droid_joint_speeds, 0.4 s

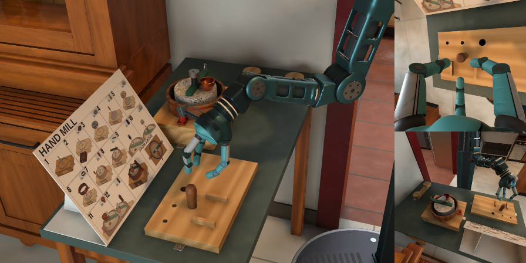R joints -19 9 100 17 -47 156, 548 185 947, 38 15 -91, -73 -56 -39, 46, tips 0 -31 152, 27 16 152, -27 16 153. Torso joints 775. Base. Camera 504 1232 1785, 3 -82 -57, -100 0 -6

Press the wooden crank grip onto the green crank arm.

[0.00, 0.12, -0.11, -0.04, -0.15, 0.06, 0.69, 0.000, 0.000, 0.000, 0.000, 0.000, 0.000, 0.000, 0.000, 0.000, 0.000, 0.000, 0.000, 0.000]
